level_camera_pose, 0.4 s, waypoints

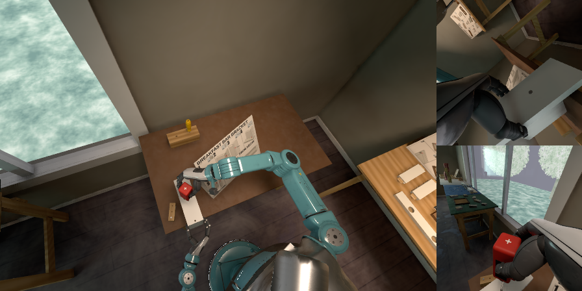R -71 795 199, -32 83 -46, -84 -2 55, 35, tips 14 20 124, 19 70 125, 4 71 125. L -34 1055 102, -38 8 92, -93 -1 -38, 69, tips 15 -7 124, 20 -90 125, 4 -91 125. Base. Camera 1910, 7 89 45, 100 -7 0
R482699300468583454416498555035t500500500i500500500m500500500 L492764275462508592407499462069t500500500i500500500m500500500 B500500500

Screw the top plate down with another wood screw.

R482701300469583454416499555021t505544482i501471489m501485495 L491764275463508592407500463055t504453488i500532496m500519497
